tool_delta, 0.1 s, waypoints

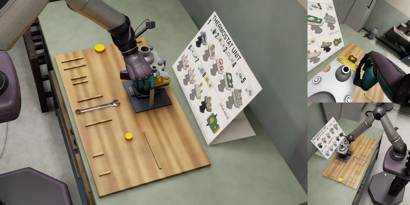R 33 1122 1071, 17 98 10, 48 1 -88, 9, tips 17 30 106, 17 64 108, 6 44 73, -10 40 63, -21 39 58. Base. Camera 2104, 4 75 66, 100 -5 0

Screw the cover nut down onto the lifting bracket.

R500500500t500500500i501500500m500500500r500500502l500500500 B500500500
